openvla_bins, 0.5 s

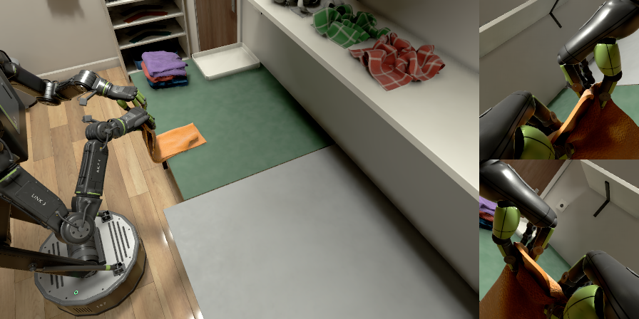R -347 -129 1187, 26 27 93, 48 -87 12, 0, tips 19 33 124, 22 49 125, 5 47 126, -12 46 120, -27 49 109. L -382 -180 1235, 47 62 63, -87 23 43, 1, tips 20 -34 124, 23 -52 126, 4 -48 126, -12 -50 120, -28 -49 110. Base. Camera 1803, 0 -65 -76

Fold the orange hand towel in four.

110 138 126 137 132 125 0 127 118 133 129 133 131 127 130 130 128 128 128 128 128 128 110 138 126 127 136 122 0 126 139 134 129 122 132 127 125 130 128 127 129 128 128 128 128 128 128
